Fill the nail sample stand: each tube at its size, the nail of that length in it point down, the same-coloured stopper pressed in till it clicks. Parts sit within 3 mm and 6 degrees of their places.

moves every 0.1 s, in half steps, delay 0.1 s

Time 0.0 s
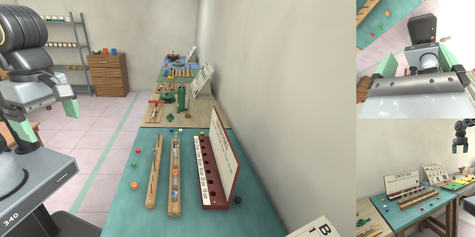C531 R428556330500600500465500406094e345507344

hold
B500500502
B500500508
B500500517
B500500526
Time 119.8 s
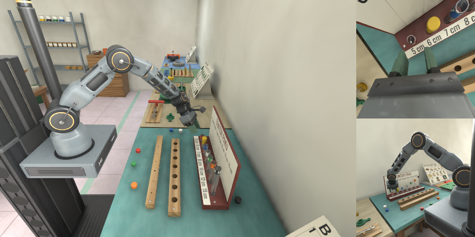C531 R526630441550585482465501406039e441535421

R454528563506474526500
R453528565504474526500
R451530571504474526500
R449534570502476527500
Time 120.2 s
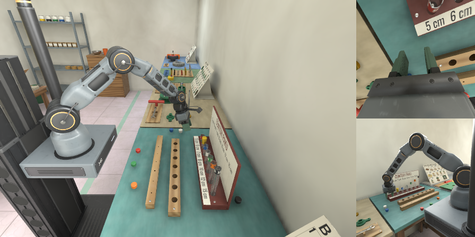C531 R516636455535594495483500401039e441537425

R457538556500482520500
R470540540501488513500
R485526520501494507500
R495512507
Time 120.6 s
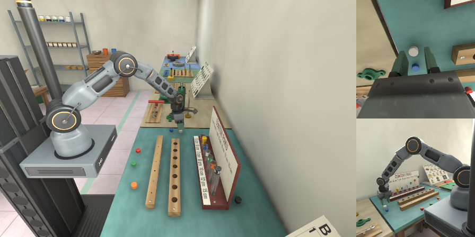C531 R505645469518598500499500400039e442543432

hold
hold
hold
R500512500
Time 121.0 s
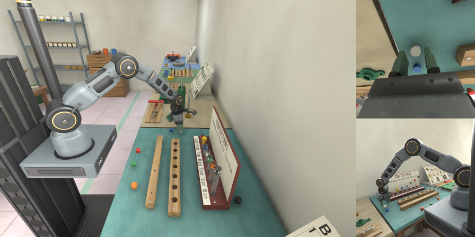C531 R505646470517598500500500400039e442544432

R500524500
R500530500
R500528500
R500518500
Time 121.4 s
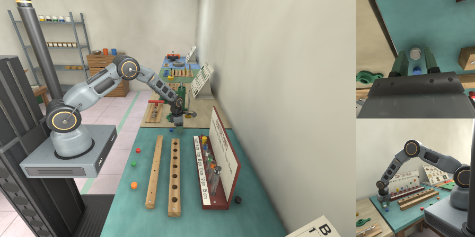C531 R505650470517598500500500400039e443546433

R500504500500498500500
hold
R500500500500500500461
hold
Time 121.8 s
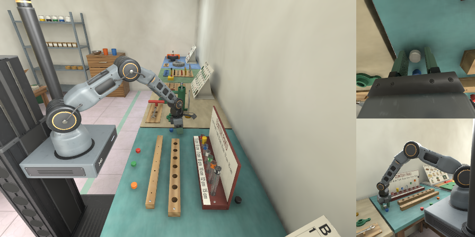C531 R505652470517598501501500400039e444548433

R500500500
hold
hold
hold
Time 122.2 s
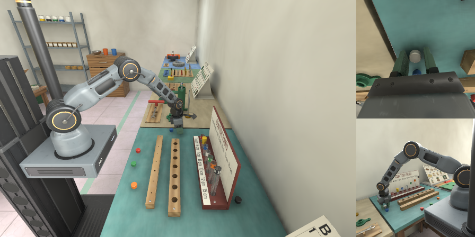C531 R505653470517598501501500400032e444548433

hold
hold
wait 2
R502486494
R507472483
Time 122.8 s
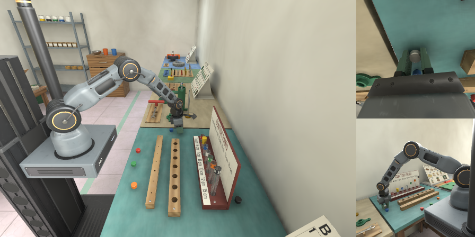C531 R505653470517598501501500400023e444548433

R518464458
R528462434
R535462417
R538464410
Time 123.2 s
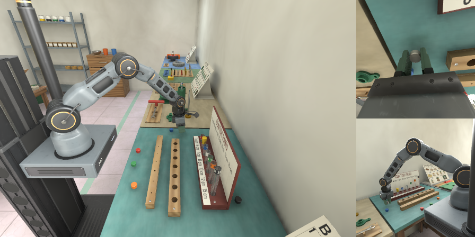C531 R508646462517598501501501400023e444543428

R538464408
R538464408
R540462410
R539460412
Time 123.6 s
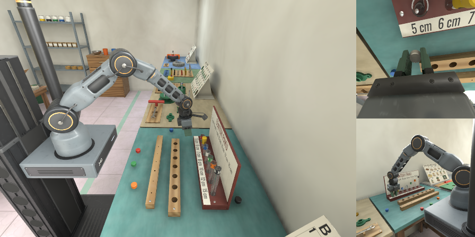C531 R517638442517598501501501400023e445538417

R540462410
R538464410
R538468408
R538472408
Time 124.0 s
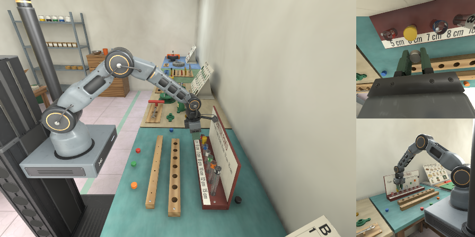C531 R525629422517599501501501400023e446536407

R538480410
R535486415
R527498435
R517510459
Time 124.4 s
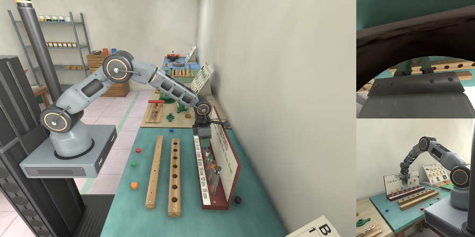C531 R533624403517599501501501400023e449538398

R508512482
hold
R500502500
hold
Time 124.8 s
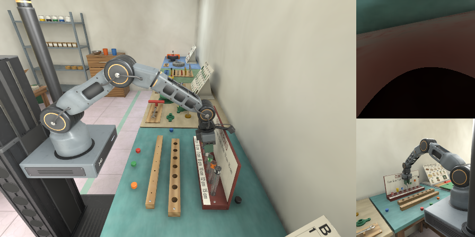C531 R536626397517598501501500400023e451540395

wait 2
R499502502
R499506502
R500512500
R500518500
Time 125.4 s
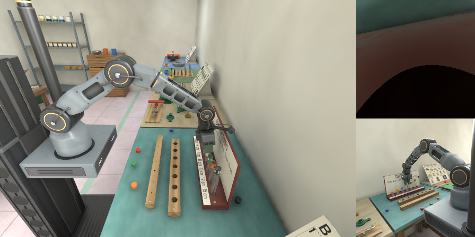C531 R536627398517598501501500400023e451540395

R500524500
R498528499
R498530499
hold
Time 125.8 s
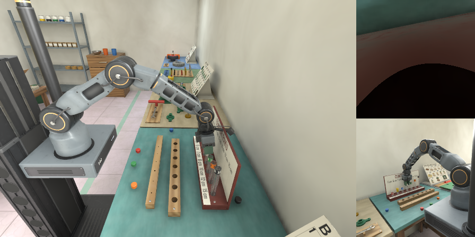C531 R536629398519598501501500400023e452541395

hold
hold
R498514499499500502500
R500502500500500500512
R500500500
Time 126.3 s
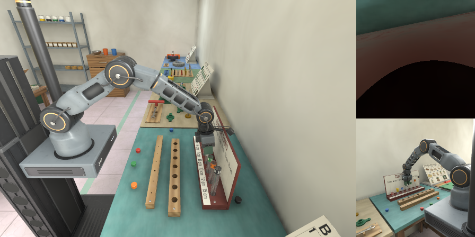C531 R536629398519598501501500400023e452541395

hold
hold
hold
hold
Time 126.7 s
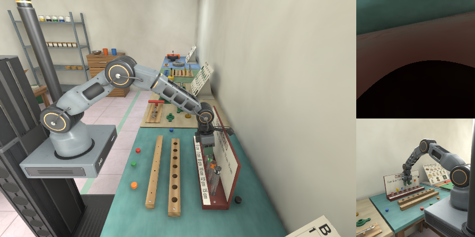C531 R536629397519598501501501400035e451541395

R500496500
R500484500
R498472499500500500504
R488470497500496500500
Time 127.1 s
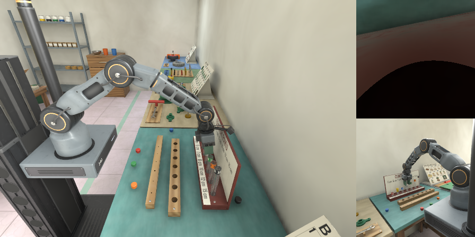C531 R536627397519598501501501400035e451540395

R473478493500492500500
R447490487500486500500
R422504480500480500500
R408514477500474500500
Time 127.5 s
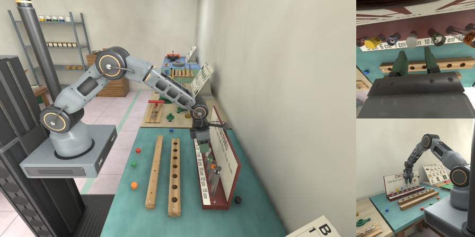C531 R529623396519598502507500400039e446534394

R406520476499468502500
R411524474499466502500
R416526472499466502500
R422526470499466502500
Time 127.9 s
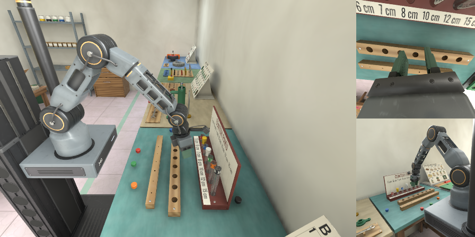C531 R507628390518598506532500405039e436524391

R427528467499464502500
R430528466500464500500
R428528464500464500500
R425524462499464502500
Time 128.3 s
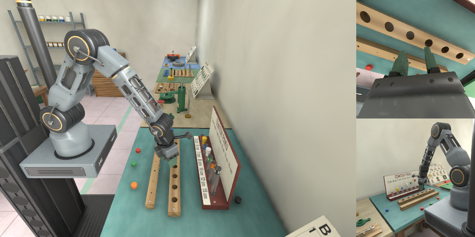C531 R491634383516598511556500417039e430520387

R423522461499464502500
R419520460499466502500
R416522458499466502500
R414522458500468500500
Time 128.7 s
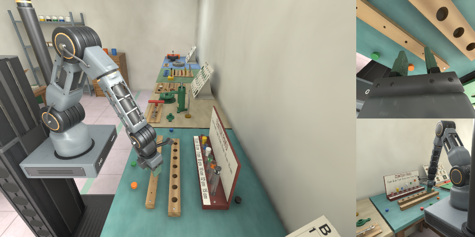C531 R474639374512598514575500434039e426518382

R417524459498472499500
R435526469497478501500
R456528480499486502500
R478520491
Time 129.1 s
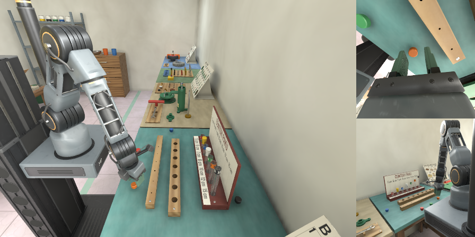C531 R458644366509598515586500449039e422518376

R493510497
R500504500
hold
hold
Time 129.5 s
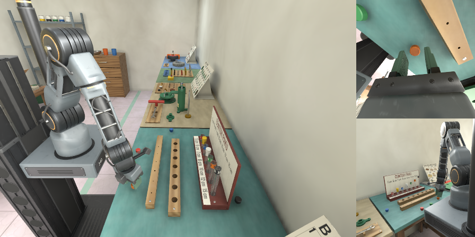C531 R456646365509598516587500450039e423519374

hold
R499512502500498500500
R498524506
R500530504
R499528502
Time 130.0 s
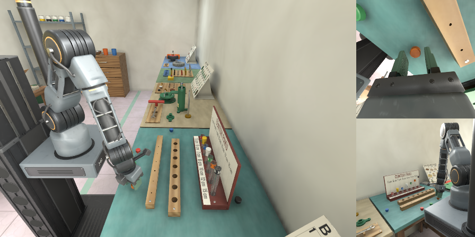C531 R456649366508598516587500451039e425521373

R500518500
hold
hold
R500500500500500500461
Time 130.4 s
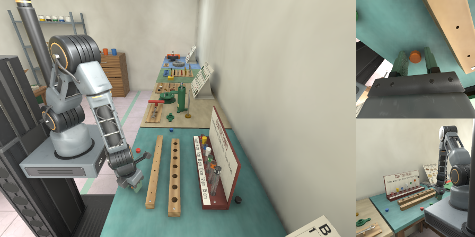C531 R456653366508598516587500451039e428523371

hold
hold
hold
hold
hold
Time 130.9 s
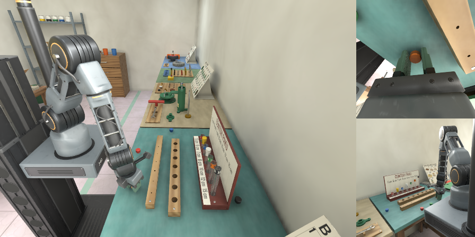C531 R456653366508598516587500451024e428523371

hold
hold
R506484500500502500500
R517468501500506500500
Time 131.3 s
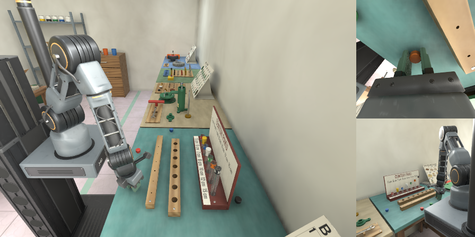C531 R456653366508598516587500451023e428523371

R542454502498514499500
R568448502500522500500
R583446504500528500500
R587448504500534500500
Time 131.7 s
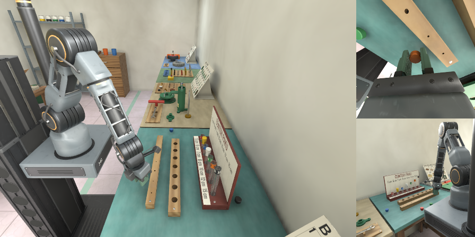C531 R467642367510599514580500440023e425519376

R587454504500536500500
R585458503501536498500
R581460503501536498500
R577460502500536500500
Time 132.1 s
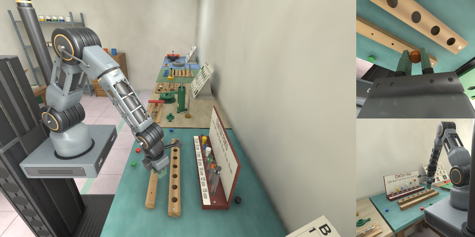C531 R486632367514599511562500422023e426519380

R577460502500536500500
R579460503501536498500
R579462503501538498500
R583464504500536500500
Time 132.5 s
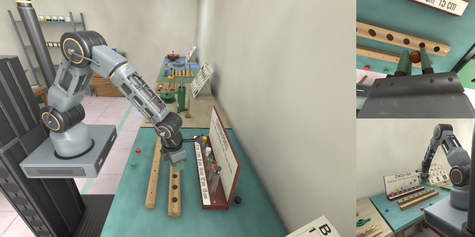C531 R503623368516598507539500408023e430521382

R589466505500536500500
R595470505500534500500
R596474503501532498500
R592480504501526498500
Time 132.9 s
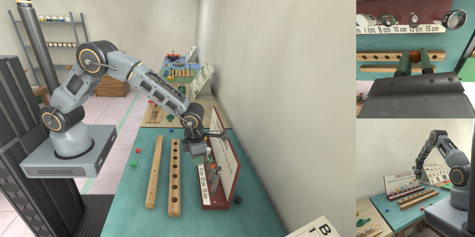C531 R520617369516599503516500401023e439528383

R569494501501518498500
R543508501500510500500
R520510500
R506506500
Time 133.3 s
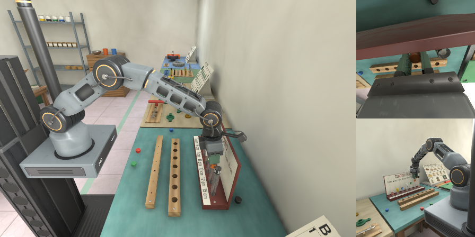C531 R535616369517599501501500400023e448538383

R500502500
hold
hold
hold
R500504500500502500500
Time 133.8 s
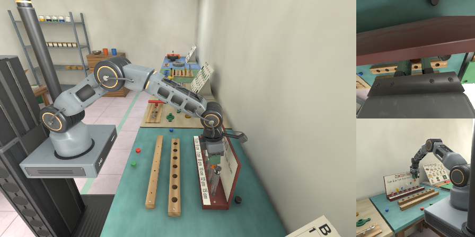C531 R536616370517599501501500400023e449539383

R500508500
R500512500
R498516499
R498524499
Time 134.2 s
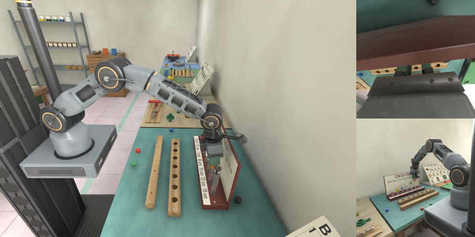C531 R536618370517599500500500400023e449540383

R500528500
R499530502500500500500
hold
hold
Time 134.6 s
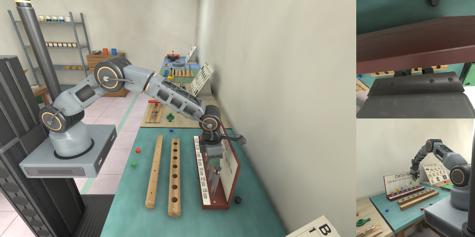C531 R536619370519598500500500400023e450540383

R498528499
R498526499
R500514500499500502500
R500502500500500500512
R500500500
R500500500
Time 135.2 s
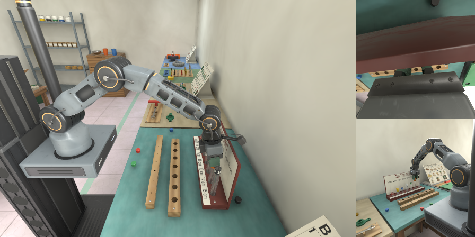C531 R536619370519598500500500400023e449539383

hold
hold
hold
R500496500
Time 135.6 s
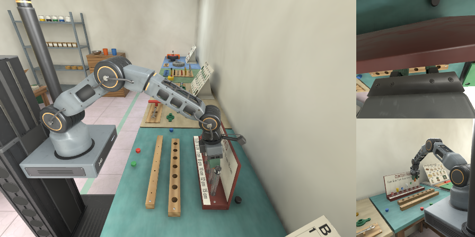C531 R536619370519598500500500400035e449539383

R500482500
R497470501500500500504
R485470505500494500500
R470478509500488500500
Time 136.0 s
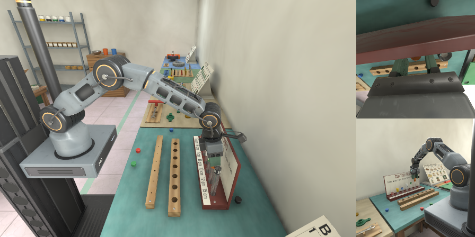C531 R536616370519598500500500400039e448538383

R451492514500478500500
R436504519500470500500
R433510520500464500500
R436512519500462500500
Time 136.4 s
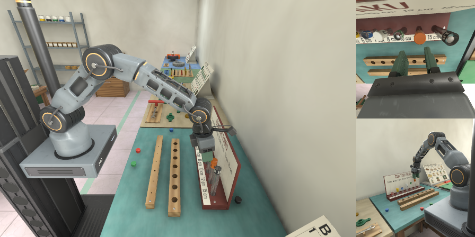C531 R526614373519598503516500401039e441529385

R440514518499464502500
R445516518499464502500
R447516517500462500500
R451516514502462501500
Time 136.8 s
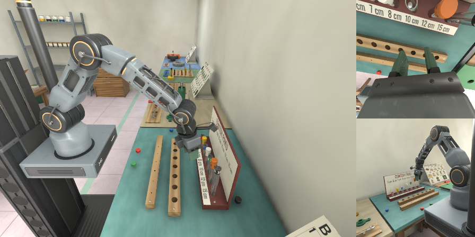C531 R514616376518598507539500408039e433523386

R453516515499462502500
R454518516499464502500
R454518516500464500500
R456518512500464500500
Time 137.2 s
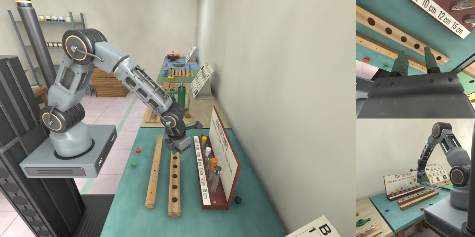C531 R502620380514598512566500425039e429520386

R458520513500462500500
R457520515499462502500
R458520513499462502500
R458520513500464500500
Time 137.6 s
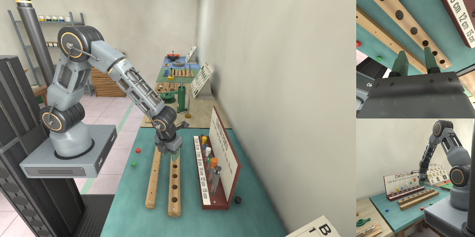C531 R493625383510598515585500447039e426518387

R457520515500464500500
R455518514500462500500
R455516514500462500500
R453516513499464502500
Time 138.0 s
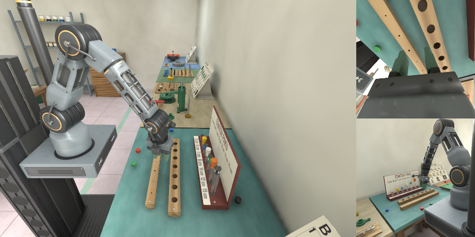C531 R483629386506598517596499473039e425517387

R453518513499464502500
R453518513500462500500
R451518514500462500500
R448520515500464500500
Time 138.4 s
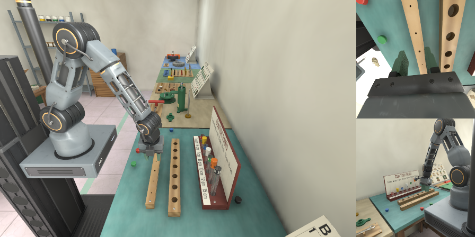C531 R473633389500598518600500501039e423516388

R448522515500464500500
R444522516500464500500
R439526516500462500500
R438530518499464502500
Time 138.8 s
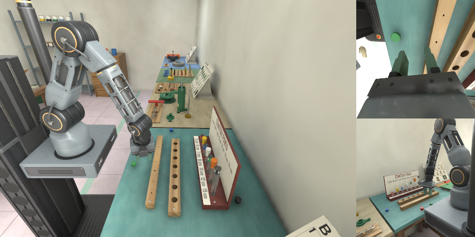C531 R461637392496598517596499528039e421515390

R446536514499470502500
R459536511500478500500
R478524506500488500500
R495510502
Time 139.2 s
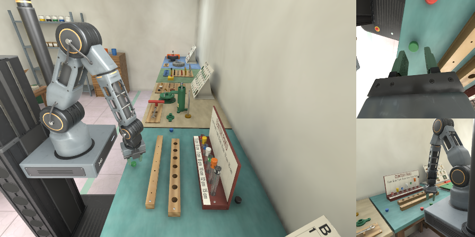C531 R451644395492598515588500548039e424516391

R500504500
hold
hold
hold
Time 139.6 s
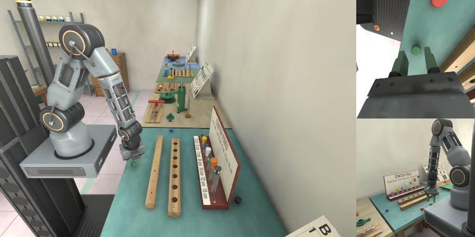C531 R449646396491598515586500551039e426517391

R498510504
R498524506
R498530504
R499528502
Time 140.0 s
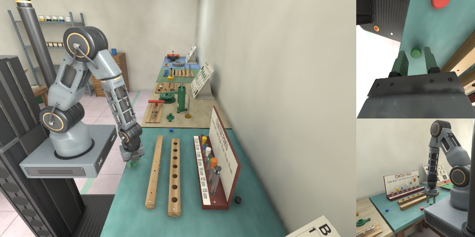C531 R449650396491598515586500551039e428519391

R500518500
R500506500
hold
R500500500500500500461
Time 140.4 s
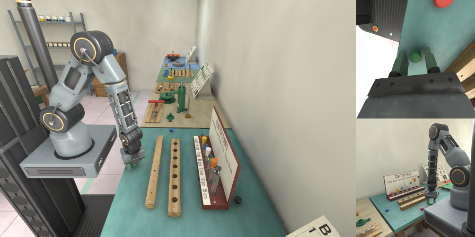C531 R449653396491598515586500551039e432522390

R500500500
hold
hold
hold
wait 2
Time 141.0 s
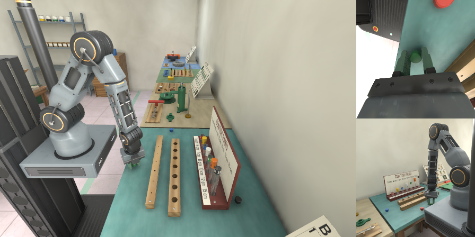C531 R449653396491598515586500551025e432522390

hold
hold
hold
R507486499500504500500
R516472498500510500500
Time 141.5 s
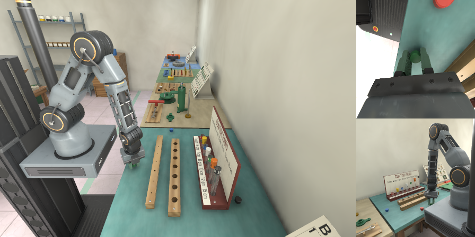C531 R449653396491598515586500550023e432522390

R535466495500518500500
R552466494500528500500
R561468493500534500500
R560470492500536500500
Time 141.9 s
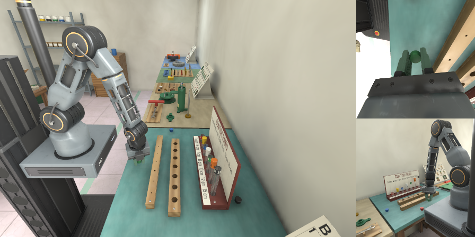C531 R457645395494598516594500535023e428518390

R557474493500536500500
R554478494500536500500
R551480493500534500500
R547482491500534500500
